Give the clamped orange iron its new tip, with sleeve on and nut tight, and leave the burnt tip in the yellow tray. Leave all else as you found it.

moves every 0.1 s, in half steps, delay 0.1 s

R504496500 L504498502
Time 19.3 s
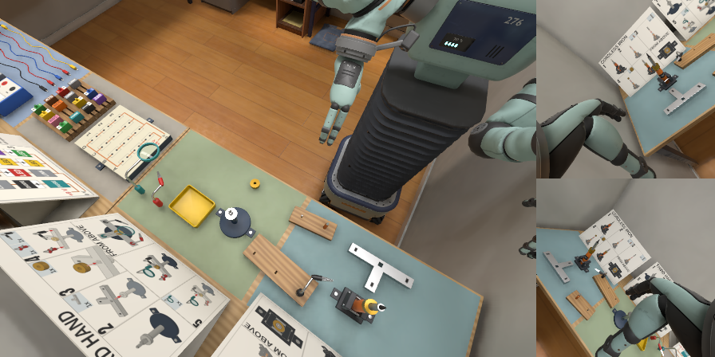C564 R534597327500600500457500410081t513490603i518589604m503590605e509568413 L618613277500600500543500590081t513510603i518411604m503411605e640629336

Le509504491
L502496500e520506482
L502496500e527508477
Le526506479
hold
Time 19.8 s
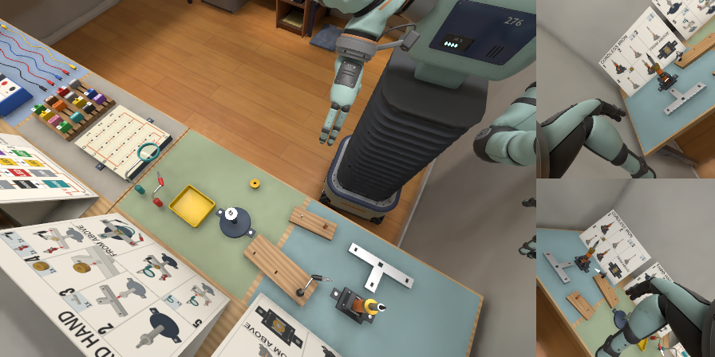C564 R534597327500600500457500410081t513490603i518589604m503590605e509568412 L618613277501600500543500590081t513510603i518411604m503411605e643630333

hold
R502498502
hold
hold
B501499500
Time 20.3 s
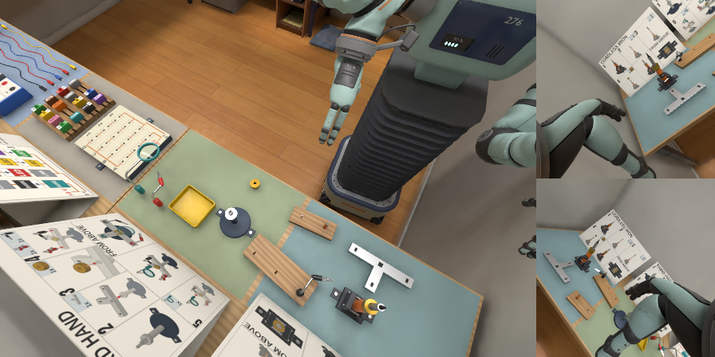C564 R534597327500600500457500410081t513490603i518589604m503590605e509568413 L618613277500600500543500590081t513510603i518411604m503411605e644630332

B503493500
B506483500
B510472500
B514463500
B517456500
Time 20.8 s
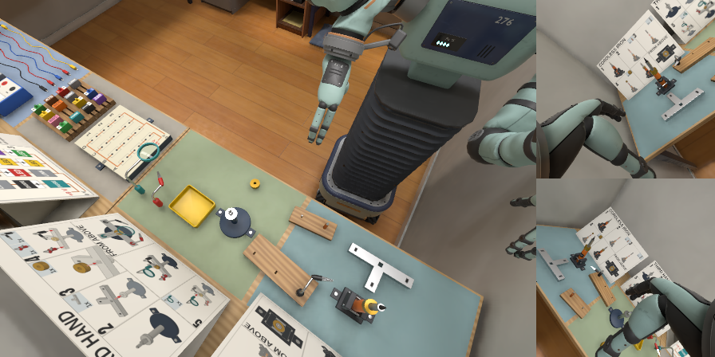C564 R528596327500600500457500410081t513490603i518589604m503590605e502568413 L613613277500600500543500590081t513510603i518411604m503411605e637630333

B520450500
B522444500
B523440501
B523439501
B523439500
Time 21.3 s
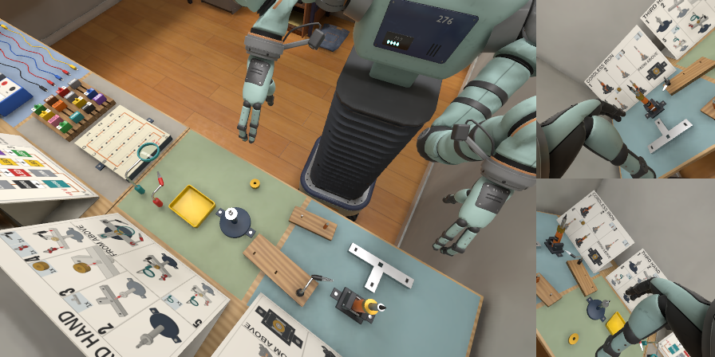C564 R493597329500600500457500410081t513490603i518589604m503590605e471568415 L577613279500600500543500590081t513510603i518411604m503411605e606630335

B523440500
B522443500
R506496501 B520448500
B518455500
B515463500
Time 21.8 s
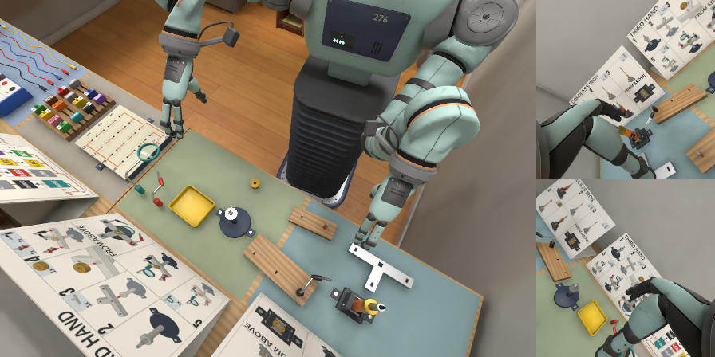C564 R461597332501600500457500410081t513490603i518589604m503590605e437568418 L546613282501600500543500590081t513510603i518411604m503411605e572630338

B511471500
B507481500
B503491500
hold
hold
